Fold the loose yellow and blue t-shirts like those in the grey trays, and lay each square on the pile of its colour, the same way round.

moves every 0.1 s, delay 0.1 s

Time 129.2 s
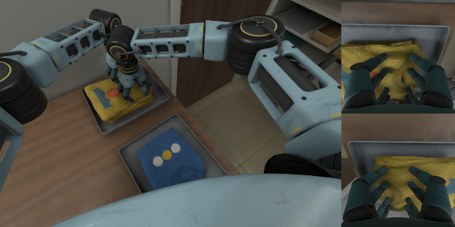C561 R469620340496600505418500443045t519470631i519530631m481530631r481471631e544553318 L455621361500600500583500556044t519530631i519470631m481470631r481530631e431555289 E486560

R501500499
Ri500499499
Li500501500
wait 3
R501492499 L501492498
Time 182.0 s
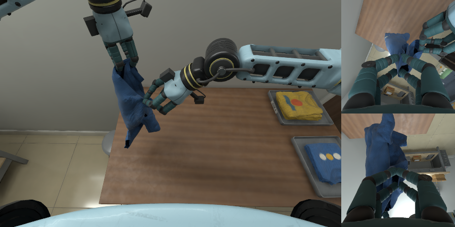C558 R489591316428569503494498400000t519492628i519502626m481507629r481494628e601549291 L471569332500600500555500417000t519510628i519495626m481492628r481508628e409534293 E500557

R506496500500498498500 L500499499501480500500
R506496500499498498500 L500500498501480500500
R507496500499498498500 L500500498500480500500i500528481r500468478
R506496500500498498500 L500500498500480500500
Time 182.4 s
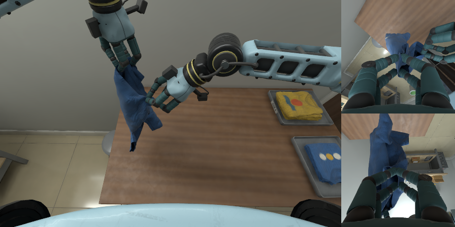C558 R491589317430571501496497400000t519492628i519502626m481507629r481494628e601549291 L471569332500600500573500432000t519510628i519494627m481492628r481508628e409533292 E500557

R507496501500498498500 L500499499500480500500
R506495501500498497500 L500499499500480500500m500532477
R507495501500498496500 L500500499500481500500t500479488
R506495501500499496500i500474481 L500500498500481500500
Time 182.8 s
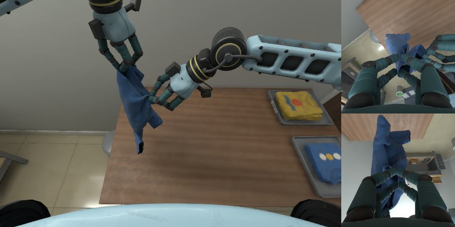C558 R493588317432573499499497400000t519492628i519502626m481507629r481494628e602548291 L471569332500600500588500452000t519510628i519494627m481492629r481508628e409533292 E500557

R506495501501499495500 L500500498500480499500
R506494501501500495500 L500500498500480499500
R506494501501499495500 L500500498499480499500
R506493502501500495500i500474480 L500500498499480499500e500497499
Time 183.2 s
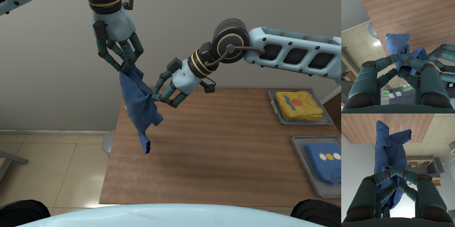C558 R495586318436577499499498400000t519492628i519502626m481507629r481494628e602546291 L471570332501600500596499474000t519510628i519494627m481492628r481508628e408533292 E500557

R506493503500499495500 L500500499499480499500
R506493503500500495500 L500500499500480499500
R506493503500499496500 L500500499500481499500
R506493503501499496500 L500500498500481499500
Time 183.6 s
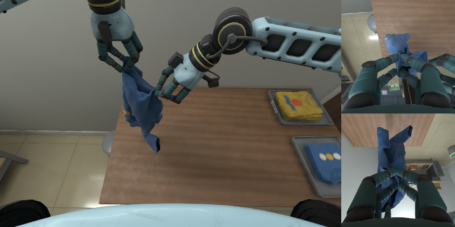C558 R498584320441581499500498400000t519492628i519502626m481507629r481494628e601543291 L471570332502600499600498498000t519510628i519494627m481492628r481508628e408532291 E500557

R505494503501499496500t500498503i500505505m500505502r500494503 L500500498500483500500
R503496501
Rt500499503i500503504
Rt500503501i500499502
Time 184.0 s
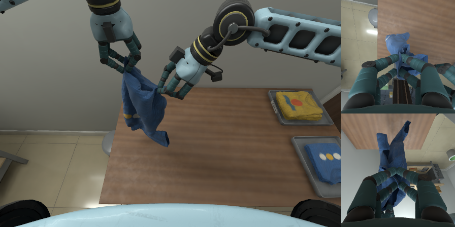C558 R499583321444583499501499400000t519490631i519505630m481510630r481490630e600542291 L471570332502600499599498515000t519510628i519494627m481492628r481508628e408531291 E500557

Rt500505500i500496500
Rt500506499i500495500
Rt500506499
Rt500507499i500495499
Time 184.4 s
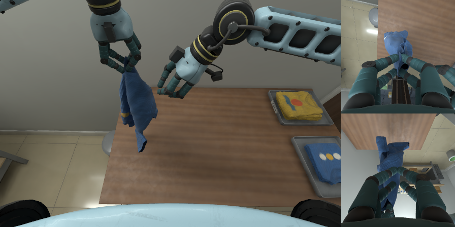C558 R499583321444583499501499400000t519493632i519505632m481512631r481488631e600542291 L471570332502600499599498515000t519510628i519494627m481492628r481508628e407531291 E500557

Rt500505498i500493496m500495498r500506498
Rt500505497m500494498r500507498
Rt500505497
Ri500494496
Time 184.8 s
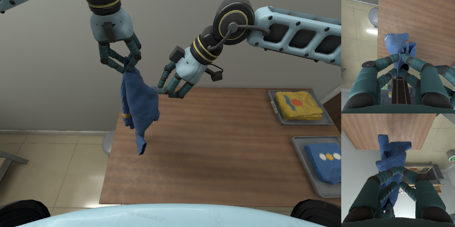C558 R499583321444583499501499400000t519494632i519506632m481508629r481493630e600542291 L471570332502600499599498515000t519510628i519494627m481492628r481508628e408531291 E500557

Rt500504498i500494497
Ri500494497m500498500
hold
Ri500494497
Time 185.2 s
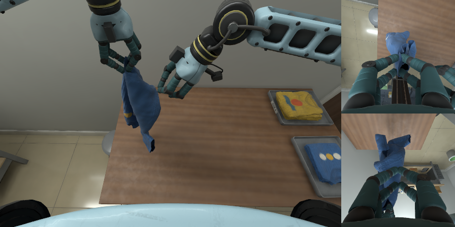C558 R499583321444583499501499400000t519494631i519506631m481507630r481493630e600542291 L471570332502600499599498515000t519510628i519494627m481492628r481508628e408531291 E500557

hold
Ri500495497
Rt500503498
hold
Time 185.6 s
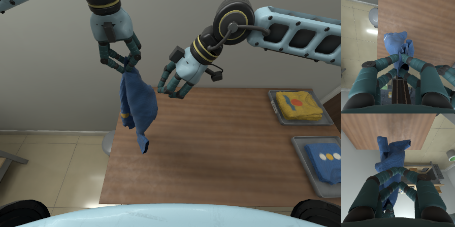C558 R499583321444583499501499400000t519494631i519506631m481507630r481493630e600542291 L471570332502600499599498515000t519510628i519494627m481492628r481508628e408531291 E500557

hold
Ri500495498
Rt500503499
hold
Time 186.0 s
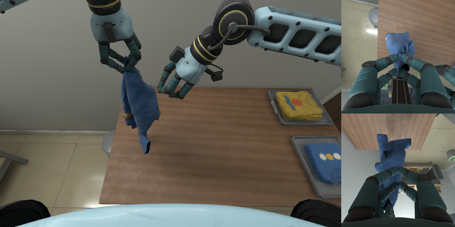C558 R499583321444583499501499400000t519494631i519506631m481507630r481493630e600542291 L471570332502600499599498515000t519510628i519494627m481492628r481508628e408531291 E500557

Ri500496498
Rt500503499
hold
hold
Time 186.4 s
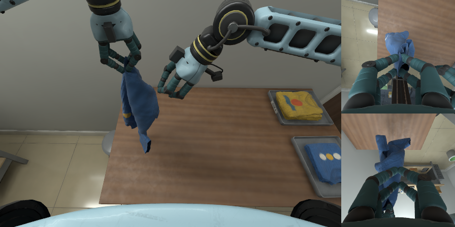C558 R499583321444583499501499400000t519494631i519506631m481507630r481493630e600542291 L471570332502600499599498515000t519510628i519494627m481492628r481508628e408531291 E500557

Rt500502498
hold
Rt500502499
hold
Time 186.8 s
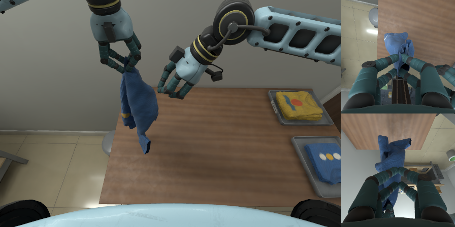C558 R499583321444583499501499400000t519493630i519506631m481507630r481493630e600542291 L471570332502600499599498515000t519510628i519494627m481492629r481508628e408531291 E500557

hold
R502500499500500501500 L500499498500501500500
R503501499t500502499 L500499498500503500500
R505502498500500502500t500500499i500499499m500499500r500501500 L500499498500506500500
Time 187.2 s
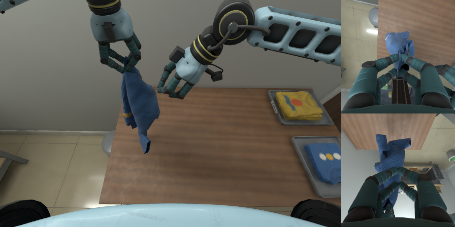C558 R500583321444583499501499400000t519493631i519506630m481507630r481493630e601542291 L471570332502600499599498515000t519510628i519494627m481492628r481508628e408531291 E500557

R507503498500500503500t500494500i500506500m500503501r500496501 L500499499500508500500
R509504499500500505500t500491501i500510501m500506501r500494501 L500499499501510501500
R510505499501500505500t500490501i500511501m500507501r500492501 L500499499501512501500
R511505499501500506500m500507500 L500498498501514501500
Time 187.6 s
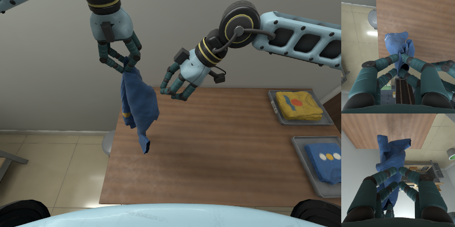C558 R502584321440580499501499400009t519487631i519512631m481510631r481489631e604545288 L471570332502600499600498505000t519510628i519494627m481492629r481508628e408532291 E500557

R510506499501499506500t500494500i500507500m500507500r500493500 L500498498500515501500
R509506499500499507500 L500499498500515501500
R508506499500500506500t500495500i500505500m500507500r500493500 L500499499500515501500
R507506499500500507500t500497500m500505500 L500499499501516500500
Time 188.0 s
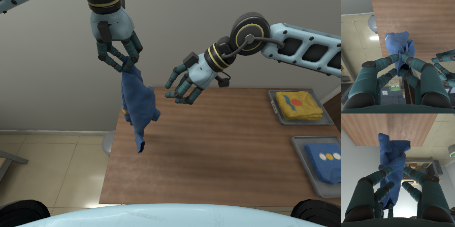C558 R505586321434575499501500400024t519480631i519520631m481518631r481482631e609549285 L471570332501600499599499487000t519510628i519494627m481492629r481508628e408532292 E500557

R505506499500500506500t500496500i500504500m500505500r500495500 L500499498501516500500
R503506499500500506500t500498500 L500499498501516500500
R501506499500500506500m500503500r500497500 L500499498500516501500
R500506499500500506500 L499499499500516501500
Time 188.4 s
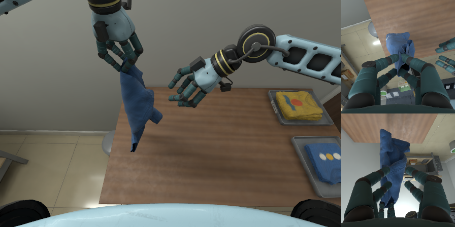C558 R507588321429570499501500400032t519476631i519524631m481523631r481477631e611552282 L471569332500600500595500468000t519510628i519494627m481492629r481508628e408533292 E500557

R500506499500500506500t500498500i500502500m500503500r500497500 L499499499500516500500
R500505499500500506500m500502500r500498500 L500500499500515500500
R499506499500500506500t500498500i500502500m500502500r500498500 L500500498500515500500
R498505499500500506500 L500500498500516500500
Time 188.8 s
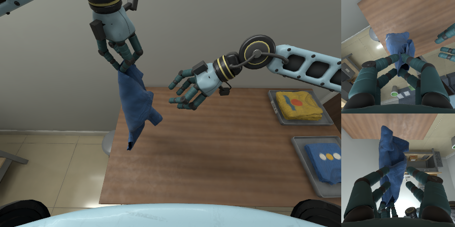C558 R507590321424565499501500400035t519474631i519526631m481526631r481474631e613555280 L471569332500600500587500451000t519510628i519494627m481492629r481508628e408533292 E500557

R498506499500500506500t500498500i500502500m500502500r500498500 L500499498500516500500
R497505499500500506500m500502500r500498500 L499499499500516500500
R496506499500500506500t500498500i500503500m500503500r500497500 L499499499500516500500
R495505500500500505500m500502500r500498500 L499499499500515500500
